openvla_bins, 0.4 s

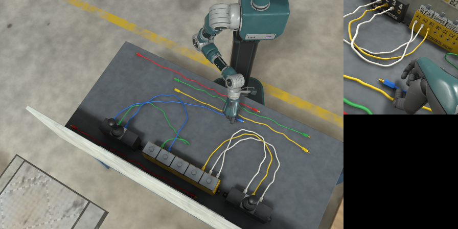R 345 17 1844, 31 47 83, -43 85 -32, 13, tips 17 27 106, 17 67 108, 6 43 74, -10 41 66, -21 39 59. Base. Camera 1760, -9 -38 -92

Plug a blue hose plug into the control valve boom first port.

141 142 142 136 132 129 34 128 128 128 128 128 128 128 128 128 128 128 128 128 128 128 128 128 128
